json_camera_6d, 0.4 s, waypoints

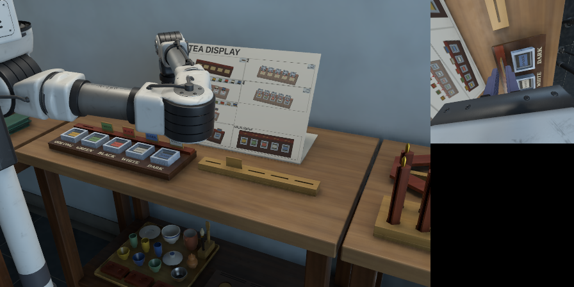R -102 -46 1137, 4 89 46, -47 42 -77, 16. Base. Camera 1377, -4 -89 -46
{"arm": {"position": [-0.102, -0.046, 1.137], "rotation": [0.880, 0.184, -0.439, -0.474, 0.425, -0.771], "gripper": 0.016}, "base": [0.000, 0.000, 0.000]}

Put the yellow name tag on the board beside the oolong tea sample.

{"arm": {"position": [0.022, -0.018, 1.062], "rotation": [0.888, 0.171, -0.427, -0.458, 0.426, -0.780], "gripper": 0.016}, "base": [0.000, 0.000, 0.000]}
